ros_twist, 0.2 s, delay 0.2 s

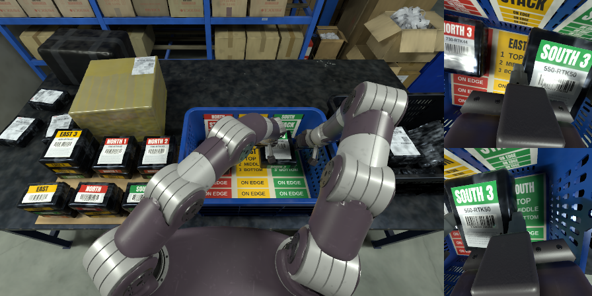R 526 -323 159, 36 16 -92, 7 -99 -14, 0. L 537 -158 161, 37 7 -93, 1 -100 -7, 0. Base. Head 0 55. Camera 16 -2 890, 57 0 -82, 0 -100 0

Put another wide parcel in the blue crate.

right_twist: {linear: {x: 0.006, y: -0.006, z: -0.035}, angular: {x: 0.00, y: 0.00, z: 0.00}}
right_gripper: {position: 0.000}
left_twist: {linear: {x: 0.005, y: -0.008, z: -0.036}, angular: {x: 0.00, y: 0.00, z: 0.00}}
left_gripper: {position: 0.000}
cmd_vel: {linear: {x: 0.000, y: 0.000}, angular: {z: 0.00}}
head: {pan: 0.00, tilt: 0.00}
